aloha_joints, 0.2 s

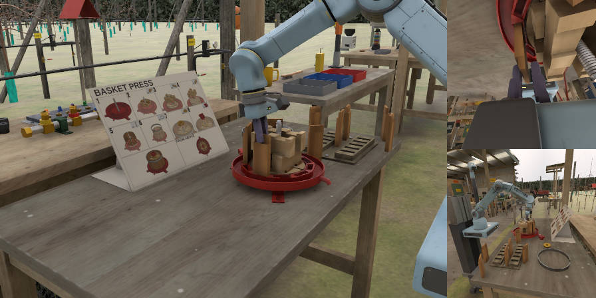R joints 10 44 25 84 -39 80 -3, 602 56 948, -20 0 -98, -1 -100 0, 15. Torso joints 506. Base. Camera 93 908 1256, 56 -76 -32, -81 -59 -1
[0.169, 0.768, 0.442, 1.470, -0.681, 1.393, -0.061, 0.21, 0.506, 0.000, 0.000, 0.000]

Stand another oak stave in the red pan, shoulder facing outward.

[0.167, 0.756, 0.443, 1.461, -0.682, 1.415, -0.072, 0.21, 0.506, 0.000, 0.000, 0.000]
